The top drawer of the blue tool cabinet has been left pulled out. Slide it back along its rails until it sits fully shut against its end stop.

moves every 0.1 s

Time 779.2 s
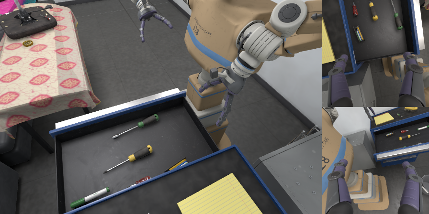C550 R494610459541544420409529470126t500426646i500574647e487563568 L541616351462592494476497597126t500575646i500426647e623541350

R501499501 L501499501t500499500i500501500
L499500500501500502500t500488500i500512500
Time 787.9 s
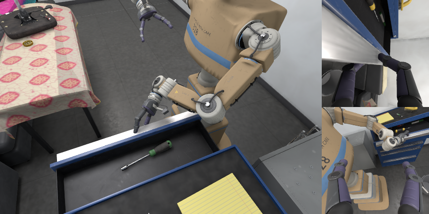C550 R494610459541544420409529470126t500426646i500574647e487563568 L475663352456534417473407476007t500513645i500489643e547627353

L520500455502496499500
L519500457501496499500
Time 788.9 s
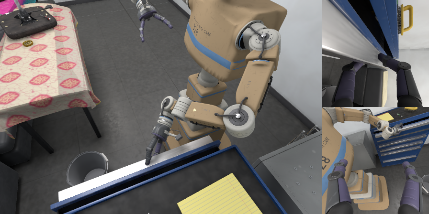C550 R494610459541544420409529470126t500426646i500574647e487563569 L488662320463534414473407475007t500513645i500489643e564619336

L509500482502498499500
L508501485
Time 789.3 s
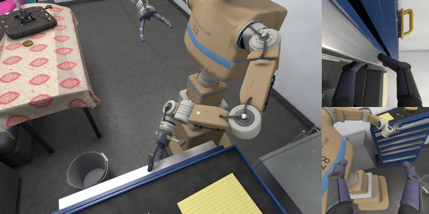C550 R494610459541544420409529470126t500426646i500574647e487563569 L491662314463534414473407474007t500513645i500489643e566617333

L505501493
L505501493
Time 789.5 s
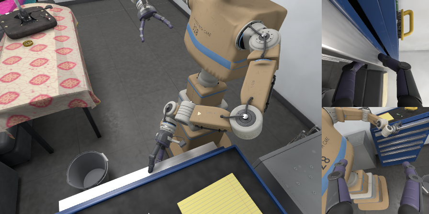C550 R494610459541544420409529470126t500426646i500574647e487563569 L491662313464534413473407474007t500513645i500489643e567617333

L504500494
L504500494
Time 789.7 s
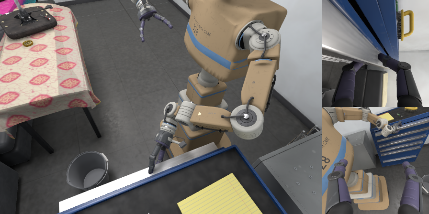C550 R494610459541544420409529470126t500426646i500574647e487563569 L491662312463534414473407474007t500513645i500489643e567616333

L504500494
L505501493
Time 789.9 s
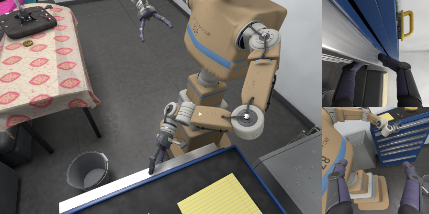C550 R494610459541544420409529470126t500426646i500574647e487563569 L492662311464534414473407474007t500512645i500489644e568616332

L505501493t500476487i500525489
L504500494
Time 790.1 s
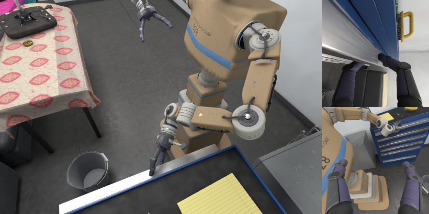C550 R494610459541544420409529470126t500426646i500574647e487563569 L492662310464534413473407475007t500513645i500489644e568616332

L504500496
L504501496
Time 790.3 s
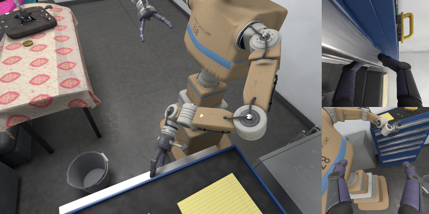C550 R494610459541544420409529470126t500426646i500574647e487563569 L493662308464534413473407474008t500512645i500488644e569615332

L503501498t500476486i500526487
hold
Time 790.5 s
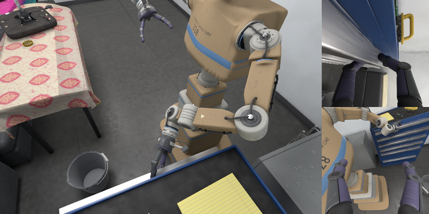C550 R494610459541544420409529470126t500426646i500574647e487563569 L493662308464534413473407474008t500513645i500488644e569615331

hold
hold
